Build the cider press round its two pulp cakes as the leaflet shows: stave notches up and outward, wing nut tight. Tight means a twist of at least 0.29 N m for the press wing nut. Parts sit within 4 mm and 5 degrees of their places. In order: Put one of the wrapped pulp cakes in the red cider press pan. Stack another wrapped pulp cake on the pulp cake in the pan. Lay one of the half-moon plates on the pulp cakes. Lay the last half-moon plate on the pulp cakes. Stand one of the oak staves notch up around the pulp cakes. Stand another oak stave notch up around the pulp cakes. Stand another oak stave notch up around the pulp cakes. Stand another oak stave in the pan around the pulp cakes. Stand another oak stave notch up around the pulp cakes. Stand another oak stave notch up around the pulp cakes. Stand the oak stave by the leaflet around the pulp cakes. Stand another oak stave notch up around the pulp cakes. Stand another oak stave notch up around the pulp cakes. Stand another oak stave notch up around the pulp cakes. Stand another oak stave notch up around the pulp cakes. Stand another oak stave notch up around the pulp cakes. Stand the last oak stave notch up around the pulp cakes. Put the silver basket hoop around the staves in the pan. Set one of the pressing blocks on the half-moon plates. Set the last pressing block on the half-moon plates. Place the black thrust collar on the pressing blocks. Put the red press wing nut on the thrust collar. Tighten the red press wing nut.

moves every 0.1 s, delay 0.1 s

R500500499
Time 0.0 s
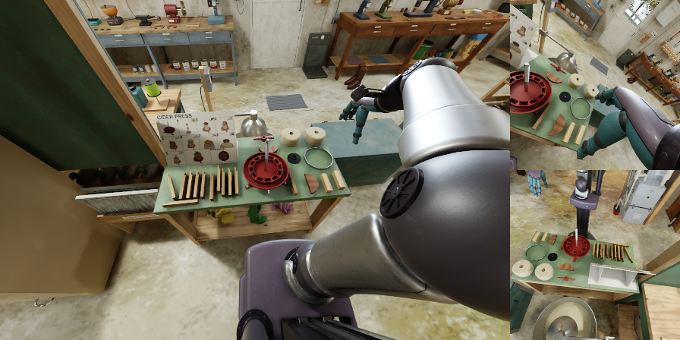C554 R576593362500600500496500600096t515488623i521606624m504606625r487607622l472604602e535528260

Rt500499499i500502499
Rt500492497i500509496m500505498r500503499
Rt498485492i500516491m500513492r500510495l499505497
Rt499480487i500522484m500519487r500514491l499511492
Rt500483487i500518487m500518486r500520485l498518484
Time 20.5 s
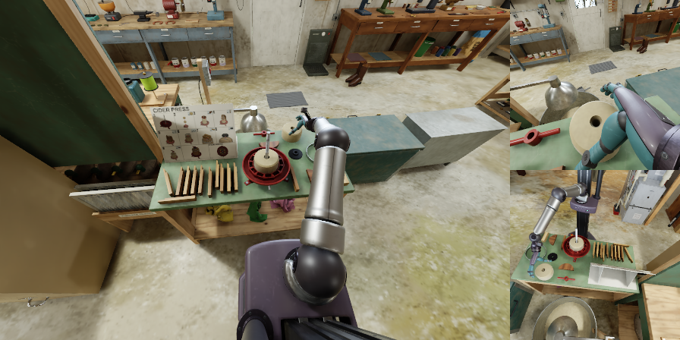C554 R556675460439574527540500592096t515467610i521626611m504627612r488627608l471619590e558597345

R500515499
hold
R500502499
Rt500504503i500494505m500495504r500495504l501494505
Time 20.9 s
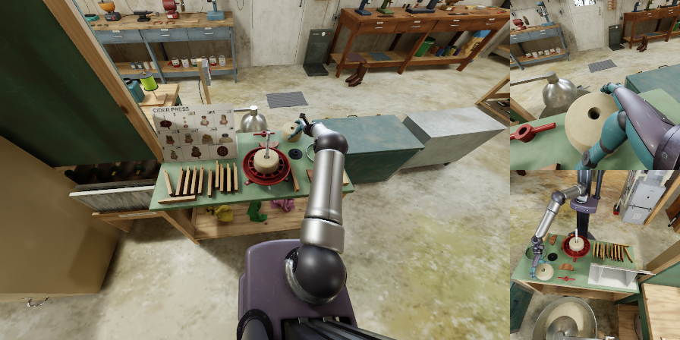C554 R556681460439574527541500591096t515467610i521626611m504627612r488627608l471619590e559599346

Rt500506504
Ri500493505m500495504r500495504l500494505
Rt500499500i500493505m500495504r500495504l499493505
Rt500498498i500498501m500495504r500495504l499490507
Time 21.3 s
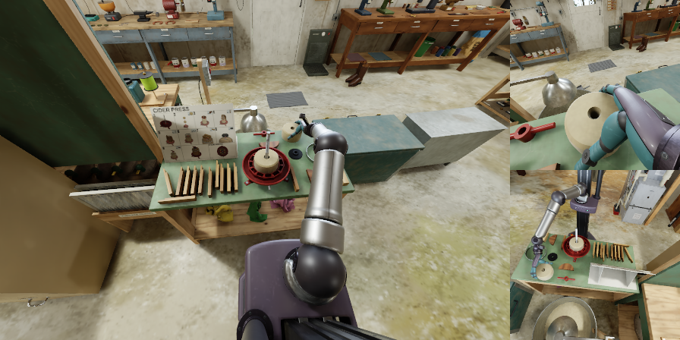C554 R556681460439574527541500591096t515471613i521620616m504621616r488622612l473610598e559600346

Rm500495503r500494504
Rm500494504r500494504l500499501
Rt500499500m500494503r500494503
Rt500511507i500491504m500496501r500497502l500507496
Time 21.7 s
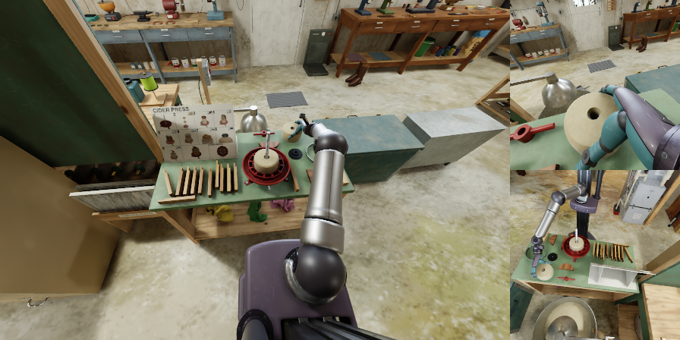C554 R556681460439574527541500591096t515468610i521619616m504617619r488615617l472603603e559600346

Rt501525512i500483506m500492500r500495502
Rt502539513i499477507m500487501r500493502
Rt502533509i499478506m500488502
Rt502536508i499473508m500482505r500493502l500496503
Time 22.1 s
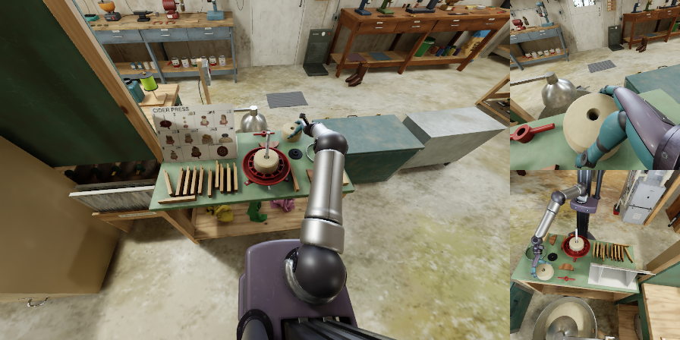C554 R556681460439574527541500591096t515479618i521614618m504614620r488611619l472608600e559600346

Rt501537507i499472508r500494502l500495503
hold
Rt500538507l499501500
hold
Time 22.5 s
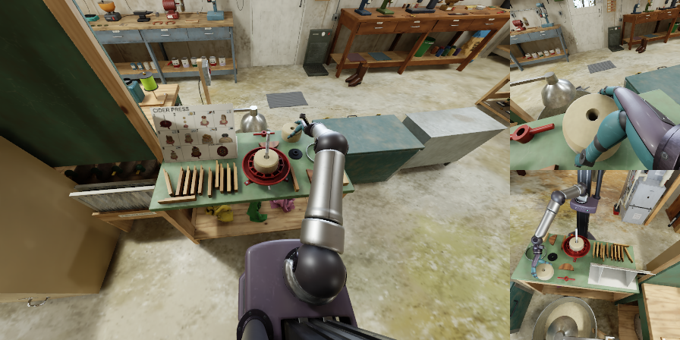C554 R556680460439574528541499591096t516479618i521614620m504612622r487610620l473601604e559599346

R498498498
R497494498t500538507r501495502l499500500
R497486498499499501500
R497475498499498501500r501493502
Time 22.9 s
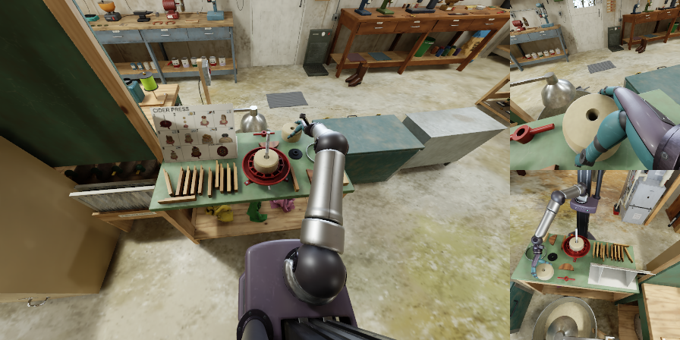C554 R556680460439574528541499591096t516479619i521614619m504613622r487610620l472604603e559599346

R498463497499496501500t500536506r501492502l501500500e492481497
R498452494500491500500e494478496
R496443490500487500500
R493436486500483500500
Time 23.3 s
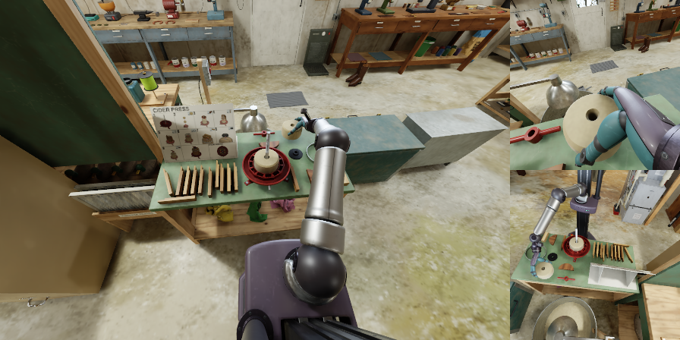C554 R555672459438574525538501593096t515480619i521614619m503613622r487610620l472604603e558594344

R491431482500480500500
R489430479500479500500t499535506m502482503r501491502l500499500
R487430477500478500500
R486429476500478500500
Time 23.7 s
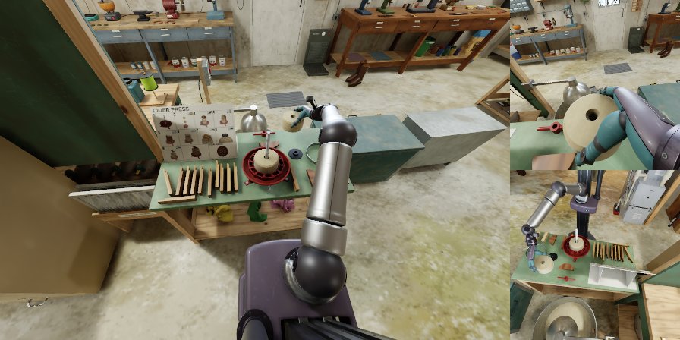C554 R552652454434574512519501598096t515480619i521614619m503613622r487610620l472603603e558584341

R486429476500478500500t498534506l499503498
R486429476500478500500
R485430475500478501500
R485430475500478501500
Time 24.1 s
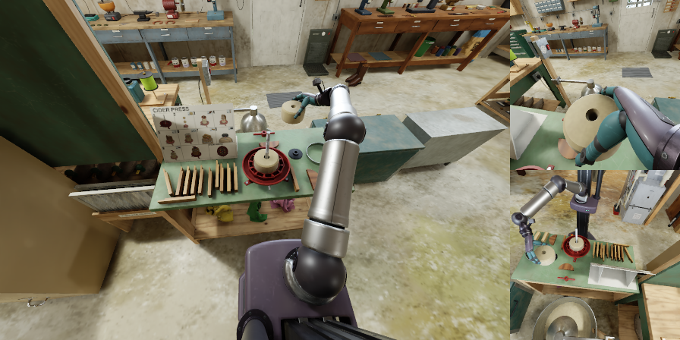C554 R547628445434574494492501600096t514480619i521614620m504613622r487610620l472605601e559577338

R483432472500478501500
R481435468500478500500
R476444460500478500500
R471457452500478500500e487469485
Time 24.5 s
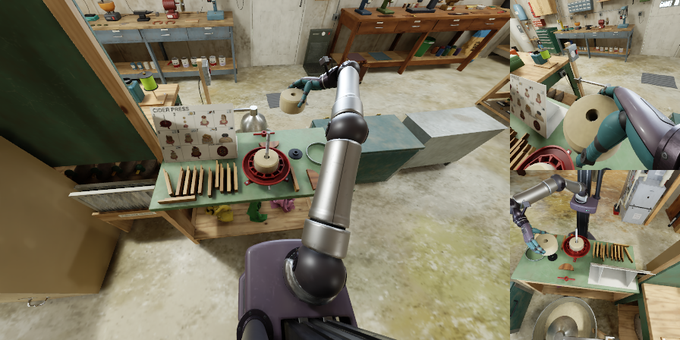C554 R543610438436574480472501596096t514479619i521614620m504613622r487610620l472605601e559577337

R466471445500478501500t500533506e482456476
R463483440500478501500e479453472
R462492438500478501500
R462496437500478501500
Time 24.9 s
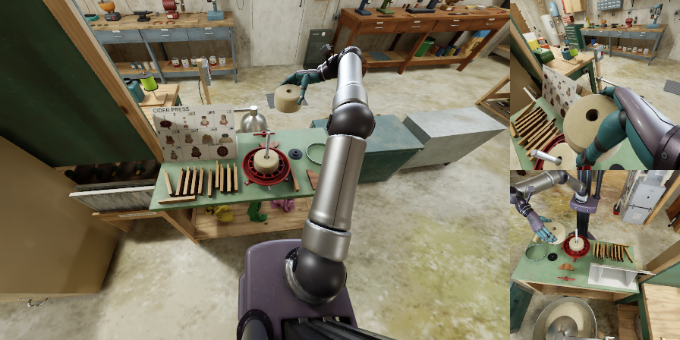C554 R533600422442574466450501587096t514479619i521613620m504613623r487610620l472605601e555565331

R462498438500479500500
R462498439500479500500
R465500444500481500500t501532506m501482502r501490503
R470503451500485500500
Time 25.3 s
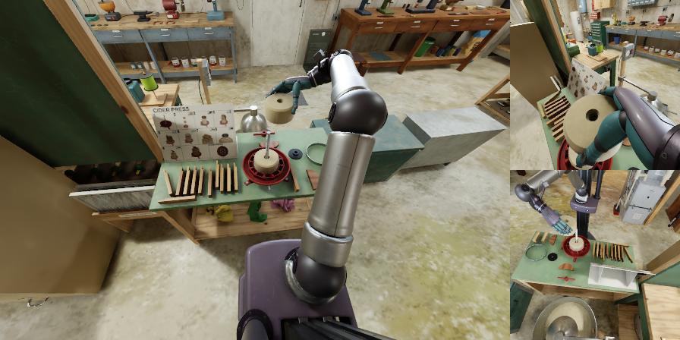C554 R520599400453574452429501571096t514479619i521613620m504613623r487610620l472605601e548550319

R478508462500491500500
R486511475500495500500
R493511486
hold
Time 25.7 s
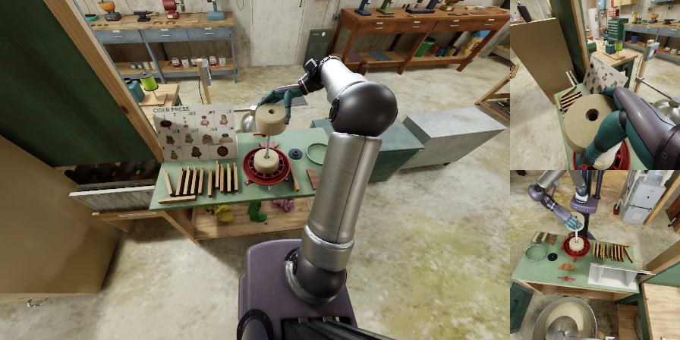C554 R514602388458574448422501563096t515479619i521613620m504612623r487610620l472605601e546546315

Rt500531506r501489503
hold
hold
hold
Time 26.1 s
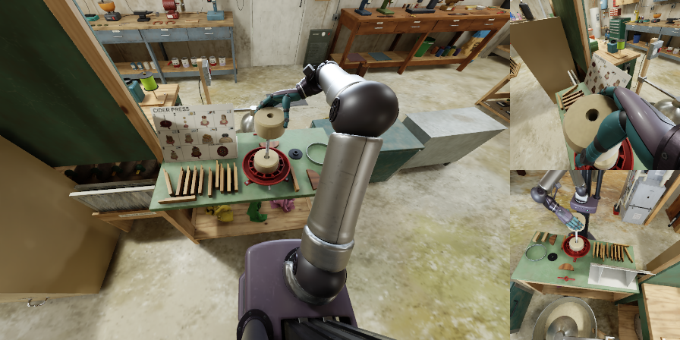C554 R513604387458574447422501563096t515479619i521613620m503612623r487609621l472605601e545546314

hold
Rt498530506r501488503
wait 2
R500504501500500503500
R500509503499501505500
R501513503
R501514502499501503500
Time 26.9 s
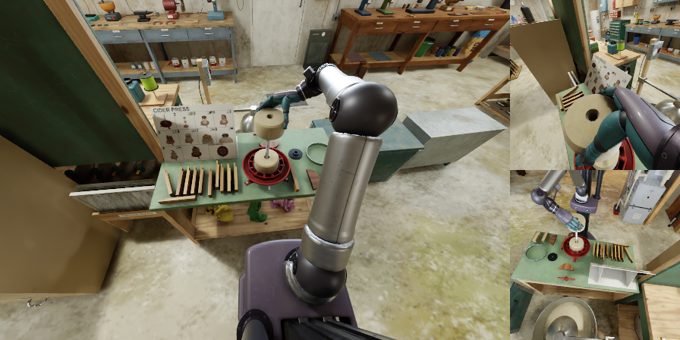C554 R513606388455572447422499563096t515479619i521613620m503612623r487609621l472605601e547547316

R501517500
R500523499
R501531499e499510511
R501539499
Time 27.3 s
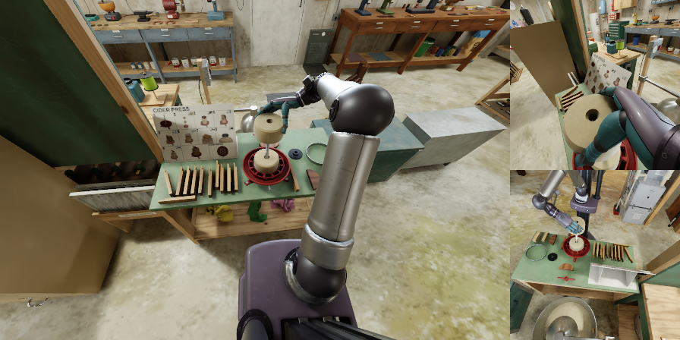C554 R513612388454571447423498563096t515479619i521613620m503612623r487609621l472605601e547548318

R501548499
R500554498
R500556499
R501555499
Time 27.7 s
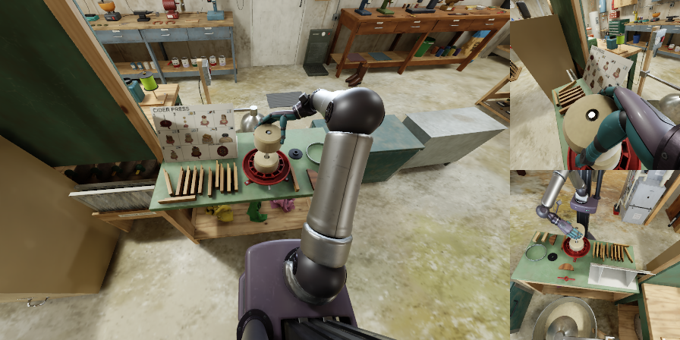C554 R513630388454571447423498563096t515479619i521613620m503612623r487609621l472605601e548554323

R501548499
R501540499
R501530499
R501521499
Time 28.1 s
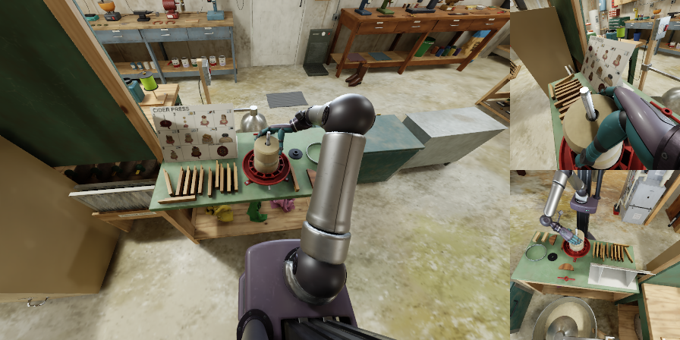C554 R513643388454571446423498563096t515479619i521613620m503612623r487609621l472605601e549559328

Rt497531506m502482502r502487503
R500504499
hold
hold
hold
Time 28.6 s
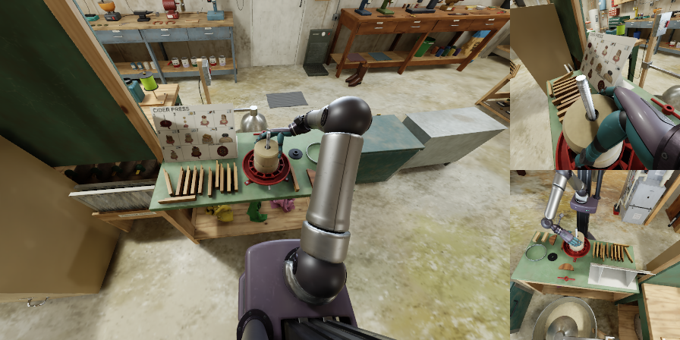C554 R513648388455571447423498563096t516478619i521613620m504612623r488609621l472605601e550561330

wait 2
R501499498
R501500498t501526507i499480506m501486503r501491503
Rt498508502i500493502m501495501r500497501
Rt500499499i500501499m500501499r500501499l500501499
Rt499497498i500503498m500503498r500503498l500503498
Rt499495497i500504497m500504497r500504497l500506496
Rt501489492i500511491m500511491r500513491l499512490
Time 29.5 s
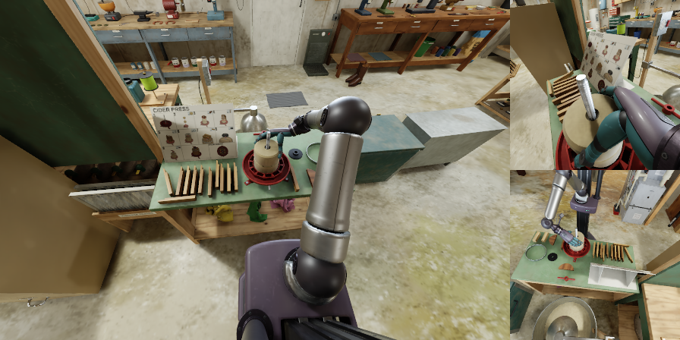C554 R513648388455571447422498563096t516476617i521616618m504615621r487612619l472607600e550561330

Rt498492493i500510492r500510493
R500499499t496496496i500505496r500509493l500508494
Rt499501500m500502499r500504497
Ri500498502
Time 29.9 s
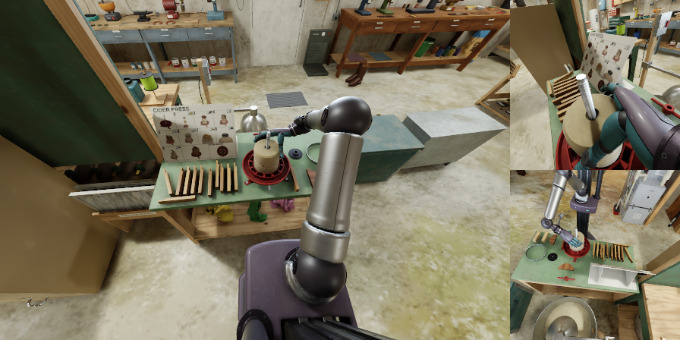C554 R513648388455571447423498563096t514467611i521625611m504625613r487623611l471619590e550561330

Rt501502501l500501499
Rm500499500
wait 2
R502496502
R505491505
